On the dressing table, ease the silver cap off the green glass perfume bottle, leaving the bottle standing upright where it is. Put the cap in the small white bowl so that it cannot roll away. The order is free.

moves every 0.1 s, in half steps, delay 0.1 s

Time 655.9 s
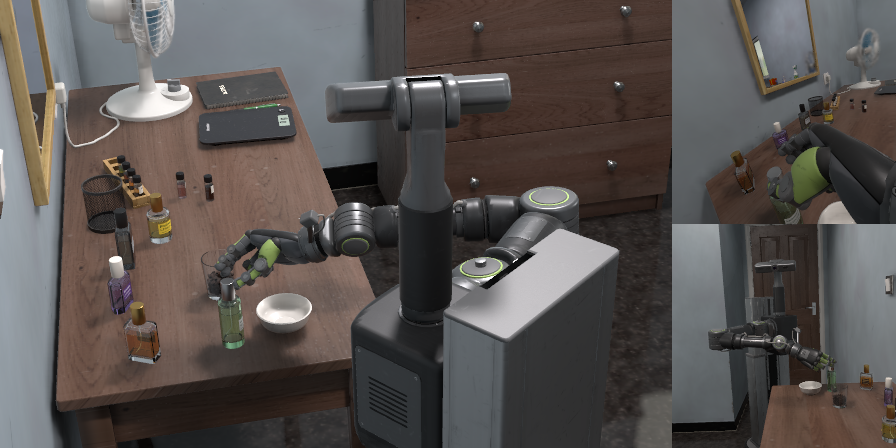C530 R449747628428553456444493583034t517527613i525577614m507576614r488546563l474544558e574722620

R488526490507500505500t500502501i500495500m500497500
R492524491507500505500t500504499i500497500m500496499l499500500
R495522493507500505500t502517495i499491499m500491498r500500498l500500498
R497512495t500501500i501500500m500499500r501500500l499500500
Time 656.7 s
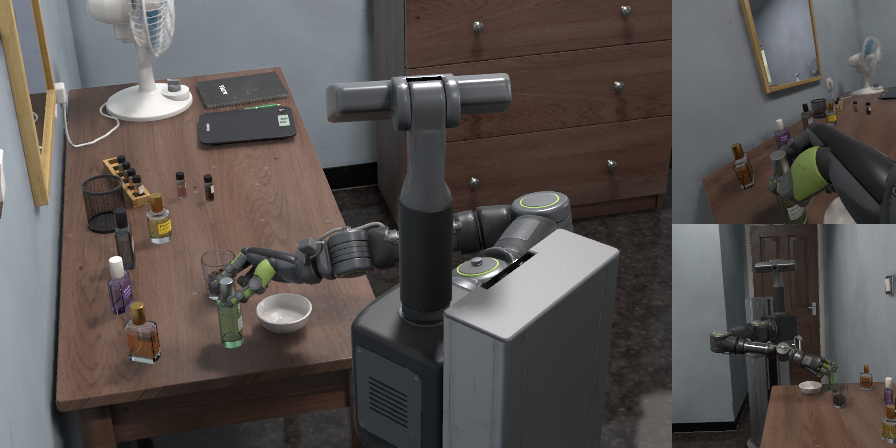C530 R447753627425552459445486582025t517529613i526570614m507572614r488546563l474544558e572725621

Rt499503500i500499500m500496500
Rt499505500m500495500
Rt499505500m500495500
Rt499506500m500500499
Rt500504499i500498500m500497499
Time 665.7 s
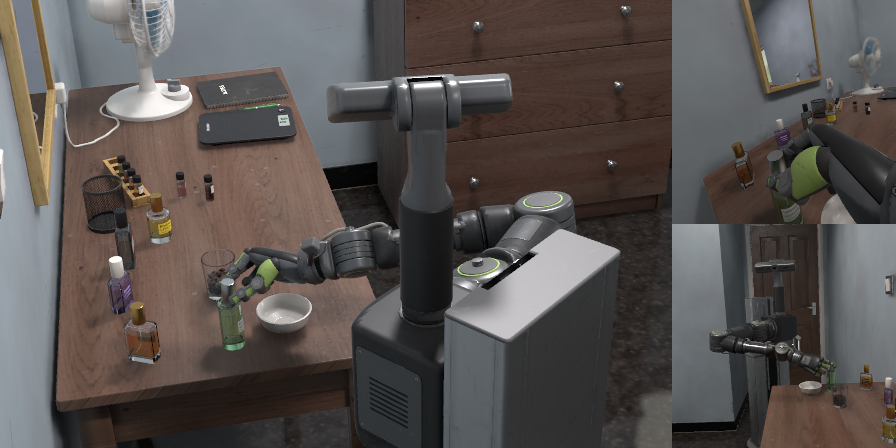C530 R448753626425552459445486582019t520530613i525566613m508565614r488548555l474545551e573724621

Rt499498500i500506501m500506501
Rt497496500i500510501m500509501r500498502l500500502
Rt496496501m499508501r500499505l500499503
Rt495496500i500505500m499504500r500499504l500499505
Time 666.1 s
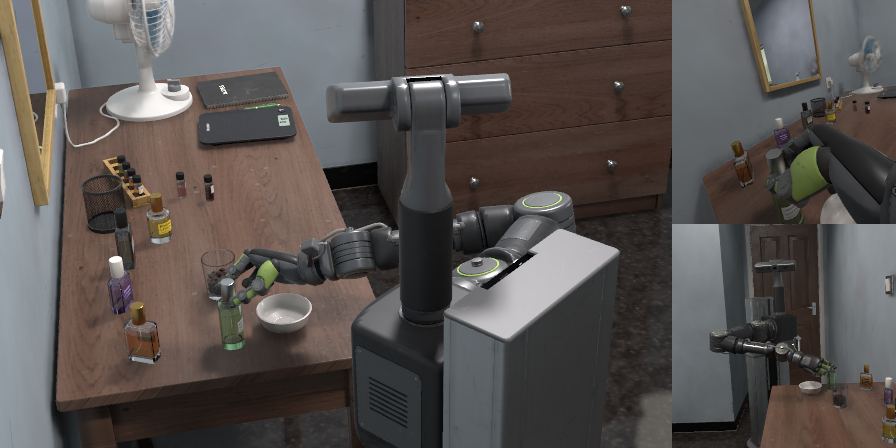C530 R448754626426553459445486582026t520528613i525570614m508571614r488547555l474545551e573725621

Rt494496500i500501500m499500500l500500503
R498496498502502491500i500499500r500500504l500500504
R497490496504502481500t494497500r500500504
R497484495505502473500
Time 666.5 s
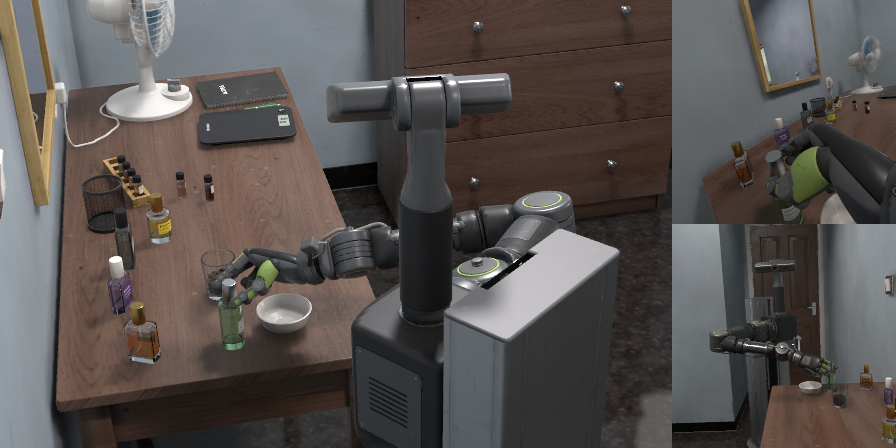C530 R448754626426553459445486582032t518527613i525575614m507574614r488546559l474544555e573724621

R496478491506502466500
R496476489506500466500t499500500
R496480491506500468500t502502500
R499486494504500479500t503502500
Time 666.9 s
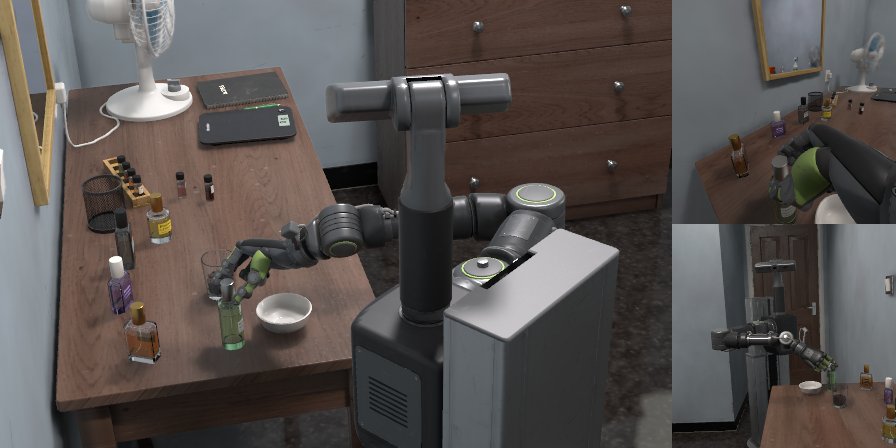C530 R447750625439569462444496583033t513524613i525574614m507574614r488546563l474544558e568722623

R499492496
hold
hold
R498500500t501503500i500497500m500496500
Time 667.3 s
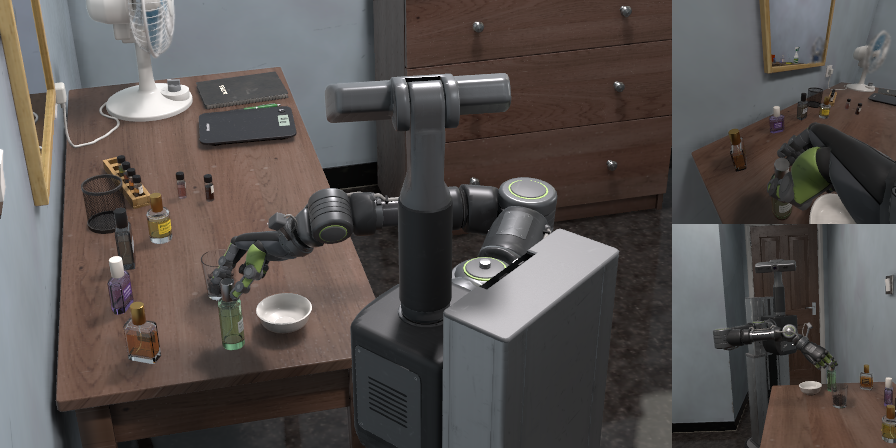C530 R448749625446575463444500583032t516526613i525574614m507574614r488546563l474544558e566721624

R498500502t500504500i500495500m500495500
Rm500495500
Rt500504501i500496500m500495500
Ri500496500m500495500
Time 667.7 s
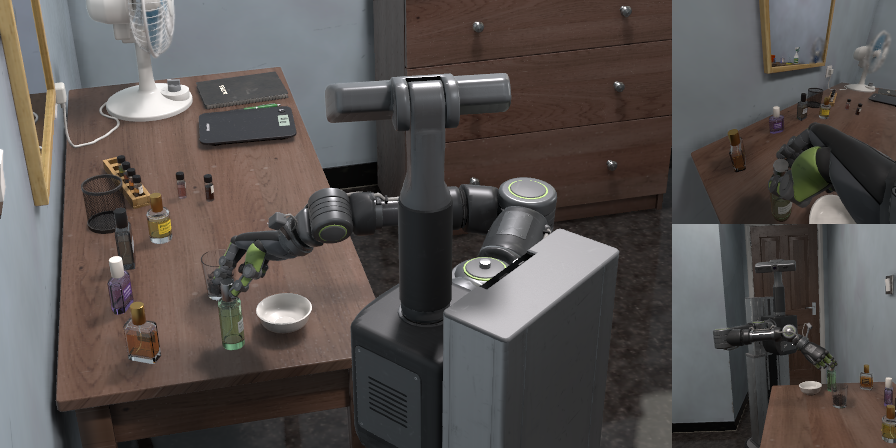C530 R447749625446575463444500583024t516529613i525569614m507569614r488546563l474544558e566721624

Rt500504500i500496500m500495500
Rt500506500i500495500m500494500
R500492498t500502499m500500499
R500482498t501505499i500499500m500498499
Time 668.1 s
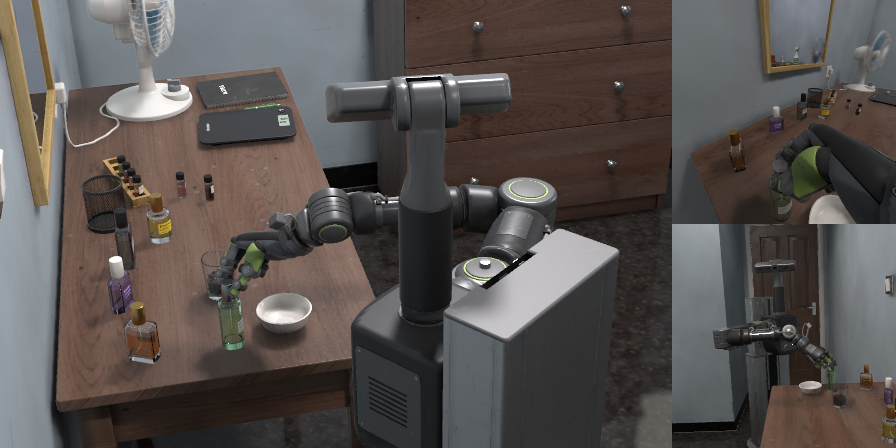C530 R447749625446575463444500583018t516531614i525565613m507565615r488546563l474544558e566721624

R500470498t501510497i500499500m500496498r500500499l500500499
R500464498t502514496i500497500m500493498r500500498l500500498
R500464498i499495499
R500470498t501513496i499494499m499492498r500500498l501500498
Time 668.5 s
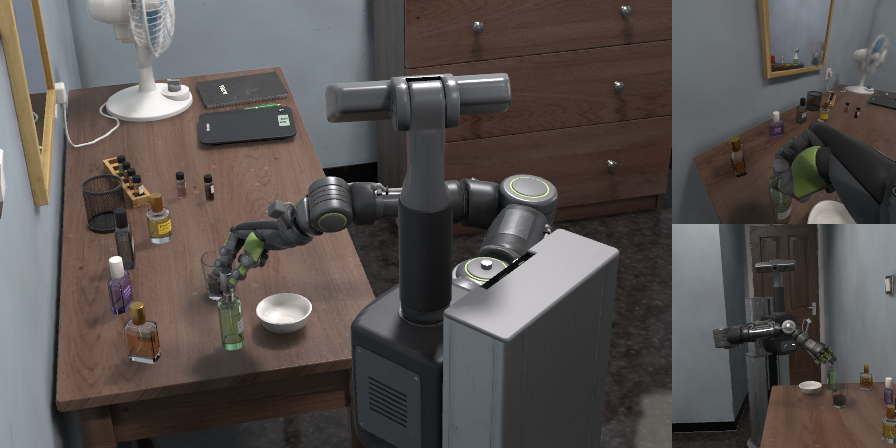C530 R448743625446575463444500583016t516533614i526565613m507565615r488547562l474544556e565720624

R500480498r500500498l501500498
Rr500500498
Ri500496499r500500498l500500498
hold
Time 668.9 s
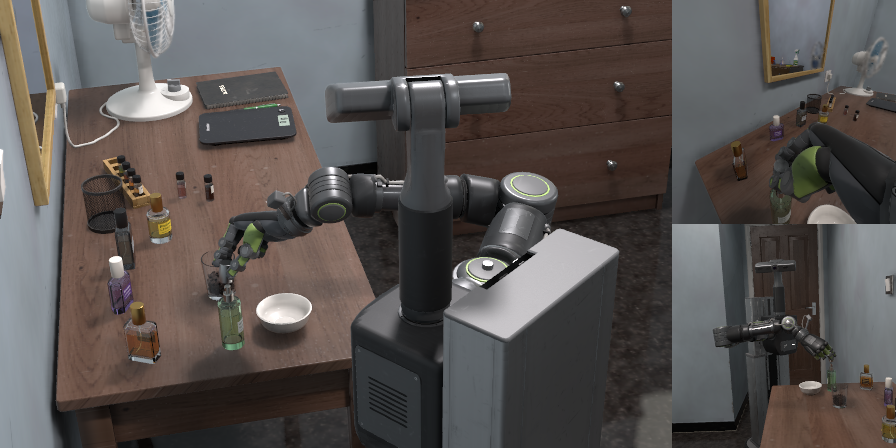C530 R448740625446575463444500583016t516533614i525564613m506565615r488547560l475544554e565719624

Rr500500498l500500498
R500498498t502510497i500499500m500496498r500500498l500500498
R511496504r500500498
R527494513r500500498l500501499
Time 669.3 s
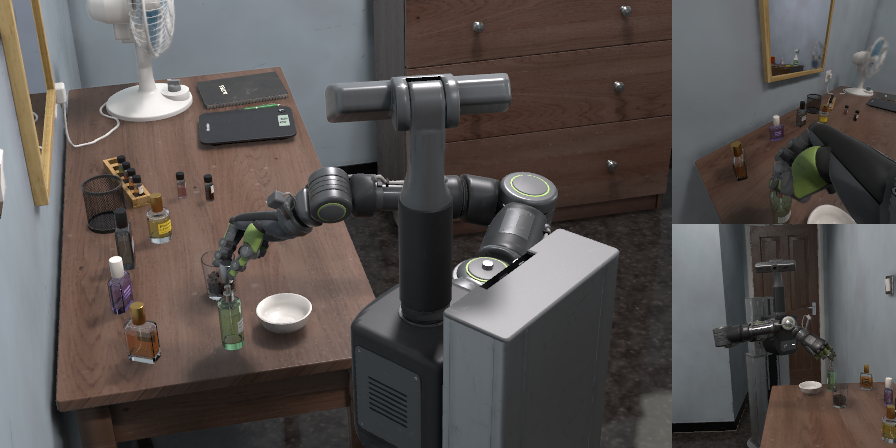C530 R448740625446575463444500583016t516532614i526564613m506564615r488547558l475544552e565719624

R549502523t502511497r500501498
R563516530502500500500
R565534532505500493500
R554546526509500486500
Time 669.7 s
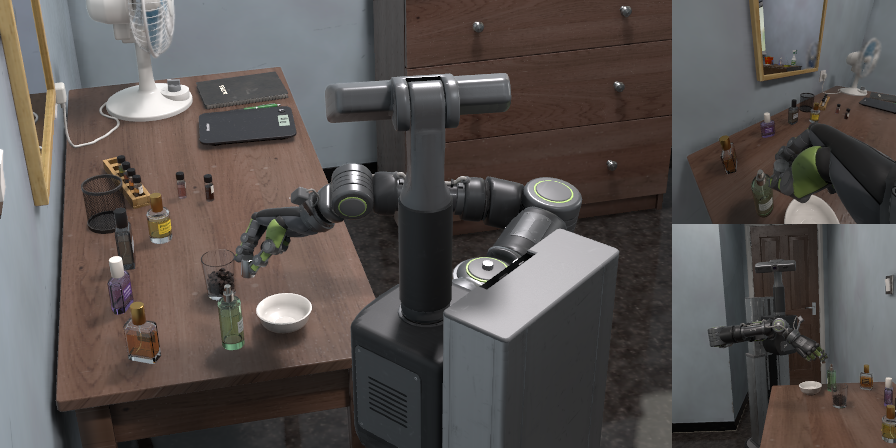C530 R458742631446576464444499583016t516532614i526565613m506565615r488547556l475545551e574719621

R538554519514500477500
R525556511519500472500
R513552505519500472500
R506546501516500476500
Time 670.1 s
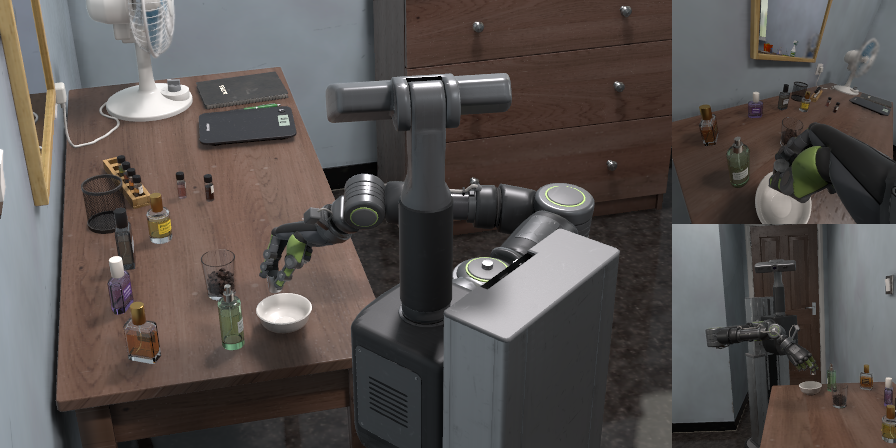C530 R465751634456585471444500583016t516533614i526565613m506565615r488547556l475545551e578720618

R502534500513500483500
R500522498508500488500
R498510498505500493500
R500504498
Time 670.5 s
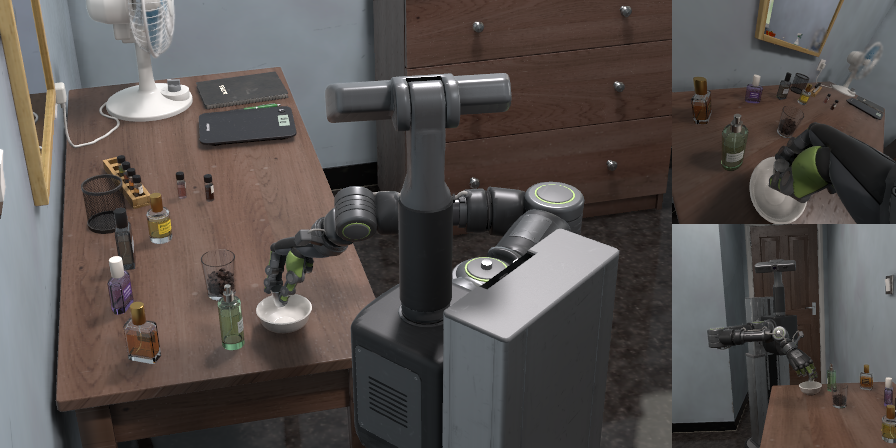C530 R467759635469592479444500583016t516533614i526565613m506565615r488547556l475545551e575721620

R500500498
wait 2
R498512500
R498526500
R498534500t501510497i499496499
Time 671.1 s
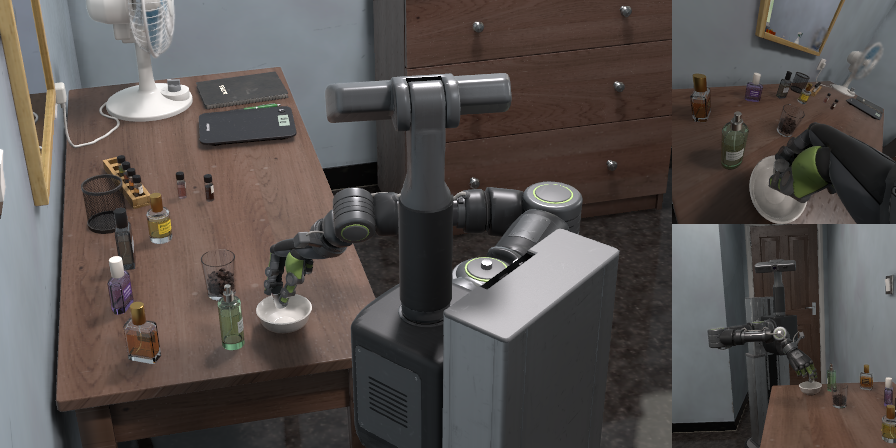C530 R467760635469593479444500583016t516533614i526565613m506565615r488547556l475545551e575721620

R500534500
R500532500
R500528500
R500516498
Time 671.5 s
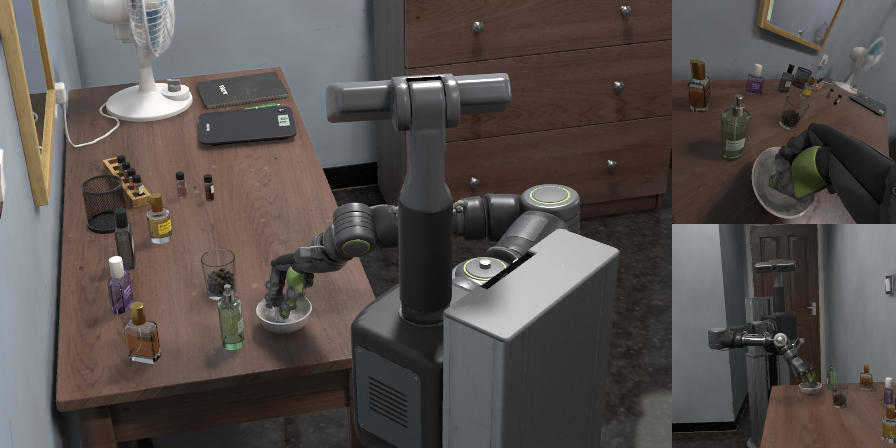C530 R467767635469593479444500583016t516533614i525564613m506565615r488547556l475545551e574722620

hold
hold
hold
Rt500505499i500499500m500497499
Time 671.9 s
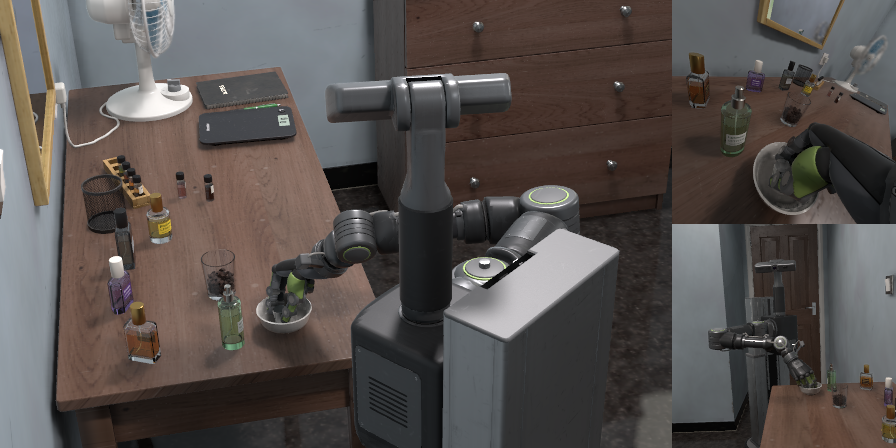C530 R467770635469593479444500583016t516533614i525564613m506565615r488547556l475545551e574722620

Rt500501500i500499500m500499500
Rt500499500i500501500m500501500
Rt500499500i500501500m500502500
Rt500498499i500503500m500503499
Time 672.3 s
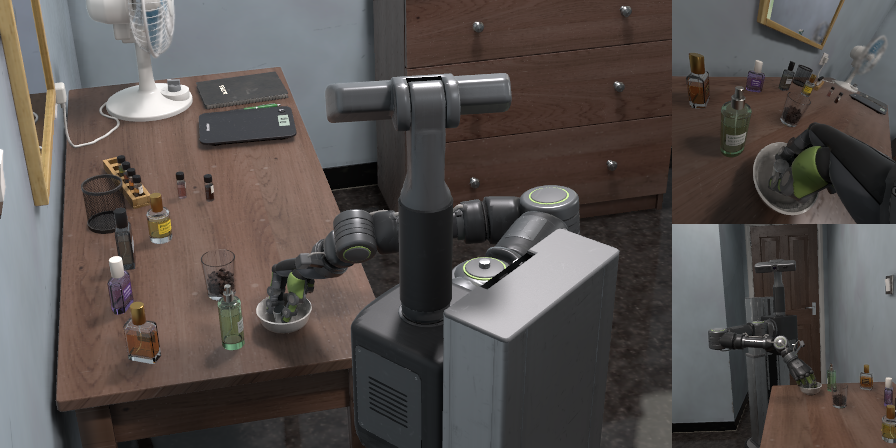C530 R467770635469593479444500583018t516531614i525565613m506566615r488547556l475545551e574722620

Rt500498500i500505501m500503500
Rt501496499i500510501m500507500r500500501l500500502
Ri500511501r500499505l500499503
Rt500498500i500506501m500504500l500498503
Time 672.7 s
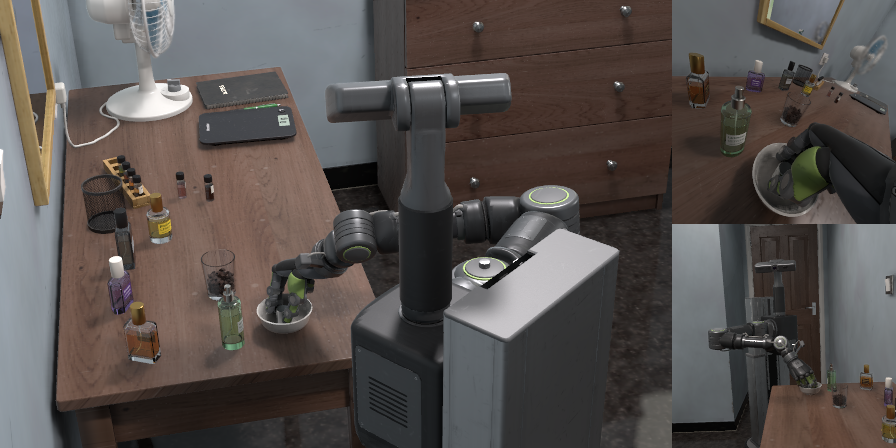C530 R467770635469593479444500583026t516528613i525570614m507571614r488547556l474545552e574722620

Ri500501500r500499503l500499504
Rr500500504l500500504
Rt500501500
R500490498
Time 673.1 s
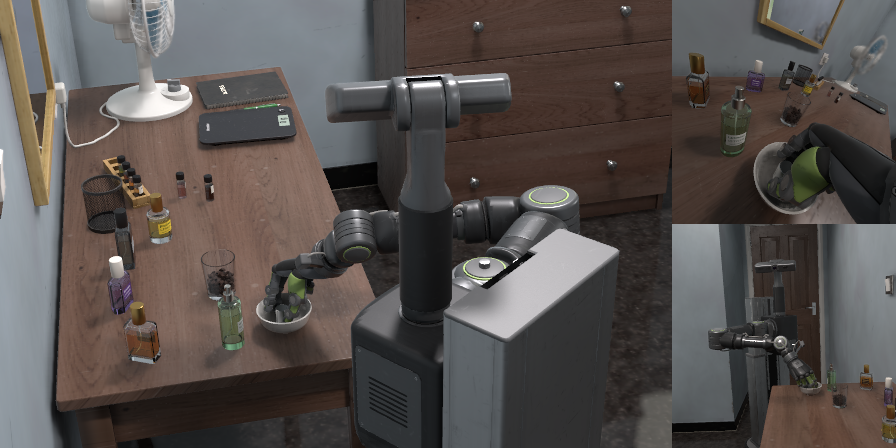C530 R467770635469593479444500583031t516526614i525573614m507573614r488546561l474544557e574722620

R500472498
R504450497497500505500
R507432495492500512500
R514424489487500519500
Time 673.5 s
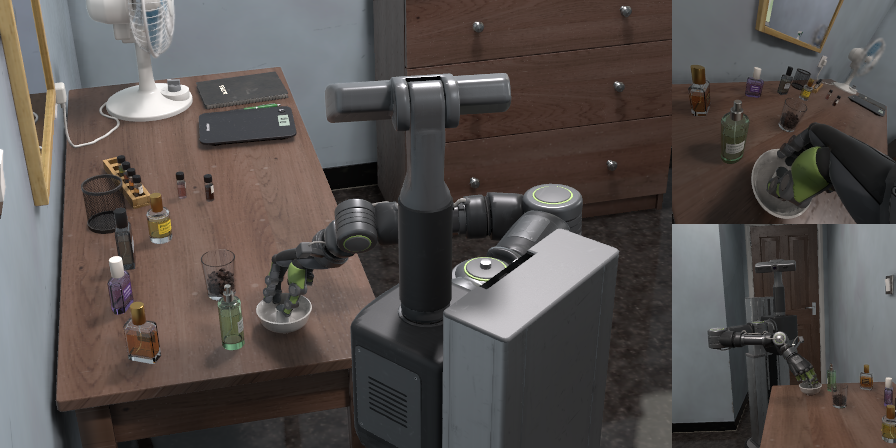C530 R467763635467592478444500583030t516527613i525573614m507573614r488546563l474544558e575721620

R521426484484500524500
R526434478483500526500e551496459
R530440476481500526500
R528452476484500522500
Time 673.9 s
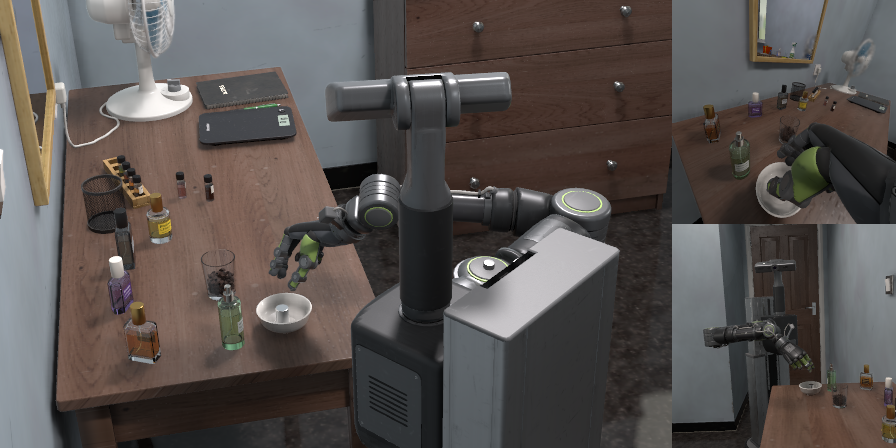C530 R471749632453582469444500583030t516527613i525573614m507573614r488546563l474544558e584721613

R522466479489500516500
R512480487494500509500
R503492493
R500498498
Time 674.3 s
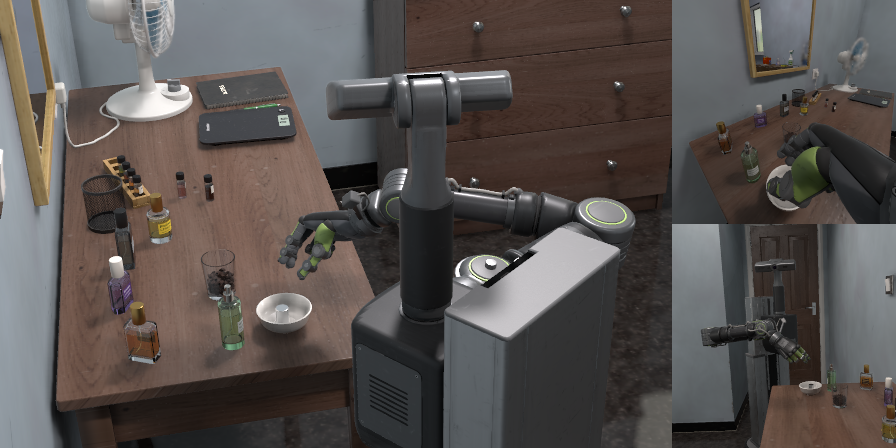C530 R475742628444575463445500583030t516527613i525573614m507573614r488546563l474544558e591721606

hold
hold
hold
hold
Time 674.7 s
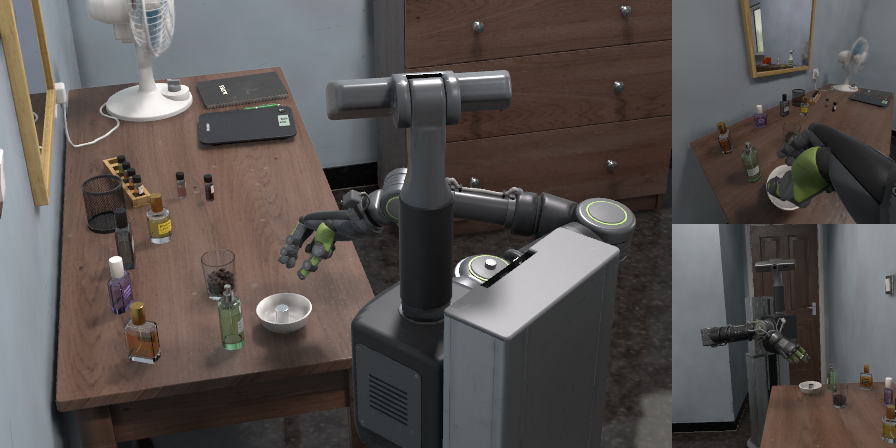C530 R475742628444575463444500583030t516527613i525573614m507573614r488546563l474544558e591721606

hold
hold
hold
hold
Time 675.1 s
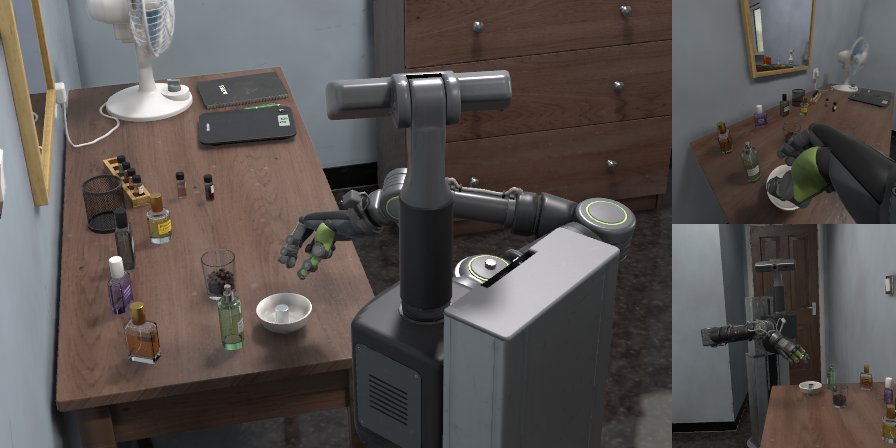C530 R475742628445575463444500583030t516527613i525573614m507573614r488546563l474544558e591721606

done
